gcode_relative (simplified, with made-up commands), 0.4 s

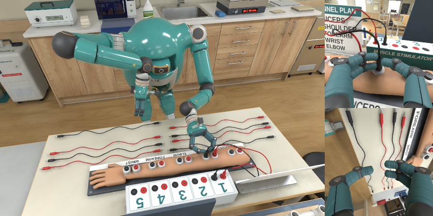R 373 -209 145, 17 -26 -95, 96 -19 22, 22, tips 0 -20 129, 12 19 131, -12 19 130. L 662 6 99, 97 -5 -22, -5 -100 2, 6, tips 0 13 129, 12 -10 130, -12 -11 130. Base. Camera 1050 -325 780, -70 25 -67, 35 94 -1

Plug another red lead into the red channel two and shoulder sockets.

T1 G91 G1 X2.5 Y13.2 Z-5.9 A0.0 B0.0 C0.0 S21.8
T2 G91 G1 X-16.2 Y1.1 Z12.7 A-0.1 B0.4 C0.0 S22.0
T2 M100 (thumb) 0.0 1.2 -2.1
T2 M100 (index) 0.0 -2.1 -0.5
T2 M100 (middle) 0.0 -2.1 -0.2
